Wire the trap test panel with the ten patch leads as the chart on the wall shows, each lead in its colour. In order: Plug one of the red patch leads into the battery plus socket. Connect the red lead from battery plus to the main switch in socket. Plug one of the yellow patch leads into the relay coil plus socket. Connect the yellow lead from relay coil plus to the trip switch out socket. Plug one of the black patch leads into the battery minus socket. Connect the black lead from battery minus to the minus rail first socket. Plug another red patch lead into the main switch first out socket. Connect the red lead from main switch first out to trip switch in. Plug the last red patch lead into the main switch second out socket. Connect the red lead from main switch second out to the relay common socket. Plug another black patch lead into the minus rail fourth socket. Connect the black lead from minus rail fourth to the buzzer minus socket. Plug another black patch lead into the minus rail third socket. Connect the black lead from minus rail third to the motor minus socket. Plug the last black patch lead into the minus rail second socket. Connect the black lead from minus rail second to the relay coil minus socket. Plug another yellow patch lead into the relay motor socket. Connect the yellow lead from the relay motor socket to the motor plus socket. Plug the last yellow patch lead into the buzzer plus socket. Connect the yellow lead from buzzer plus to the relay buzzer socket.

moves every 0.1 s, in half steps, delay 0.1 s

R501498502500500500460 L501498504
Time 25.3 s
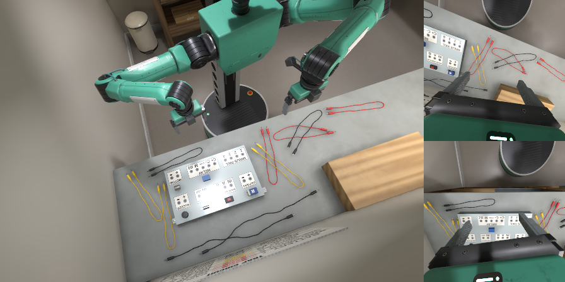C566 R457694355500600500589500546110e377668391 L560674361499600501589500546110e619630432

R517504506500504500460
R545516511502510500460e522472477
R574528516505530503460e542456457 L501498502
R594538519513556505467e561436445
R594536521517576506500
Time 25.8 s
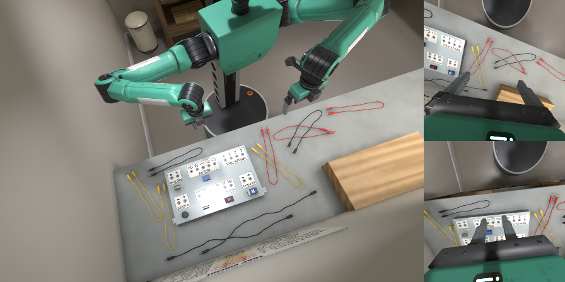C566 R468699357499600503595500531024e381662386 L560673361500600501589500546110e619630432

R585532521518588511500e571446445
R577530521517592514500e572458448
R573528520516592518500e573470448
R571526520517592523500e576478449
R574526518517592525500e579476454
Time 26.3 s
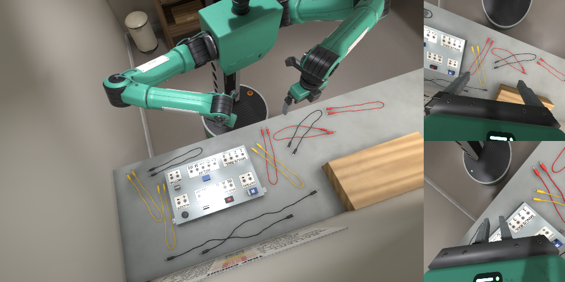C566 R489708362495597522588515455022e400648372 L560673361500600501589500546110e619630432

R574526518516592529500
R574526518515592532500e585490457
R573526520514588536500
R571526520515586541500
R574524518514584545500e589502466
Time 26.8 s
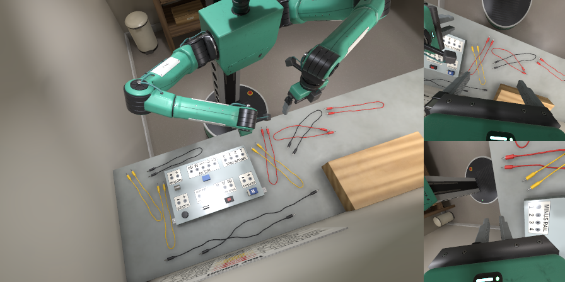C566 R509716366492591541519542411022e422643361 L560674361500600501589500546110e619630432

R572526518511582546500
R572526518510582550500e587512472
R568524517512580552500e584516475
R568526519511578556500e587518480
R564528518510574558500e581530481
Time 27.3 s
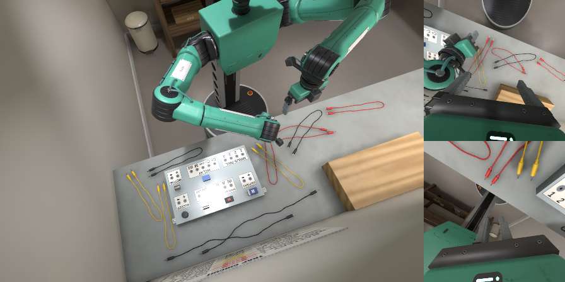C566 R527723370490580558436540434022e445644353 L560673361500600501589500546110e619630432

R562530517510570560500e582530485
R558536514508564560500e576538486
R552546513505548547500e569546486
R543556510504526526500
R529554507
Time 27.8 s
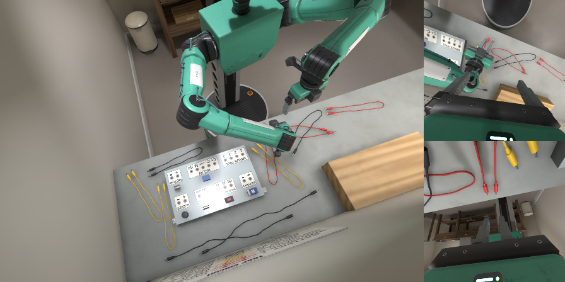C566 R543734373488570570402502482022e465653349 L560673361499600501589500546110e619630432

R516544504
R505526503
R501510502
hold
hold
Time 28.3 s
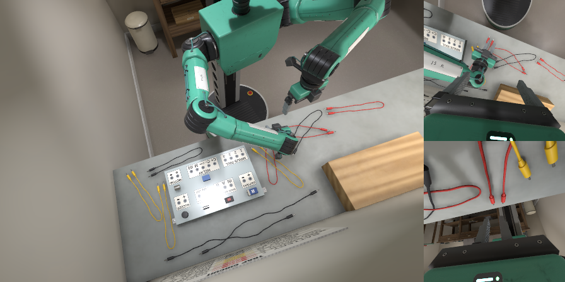C566 R546742374488569571401500483022e471659348 L560673361499600501589500546110e619630432

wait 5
R499496504
hold
hold
hold
R499520504498500500500
R497542503496502501500
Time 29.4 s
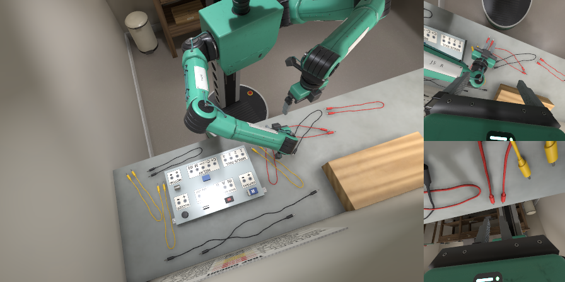C566 R546742374488570571401500483022e471659348 L560674361499600501589500546110e619630432

R497550503e506538493
R499544504e498546491
R499536504e499538494
R500524502e503524497
R500516502
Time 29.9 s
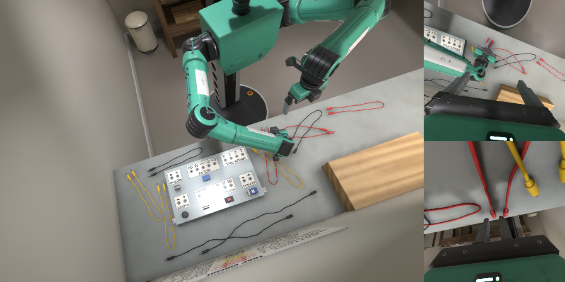C566 R545753374488571570401500484022e472667347 L560674361499600501589500546110e619630432

R500510502
R500504502
hold
R500500502498500500478
hold
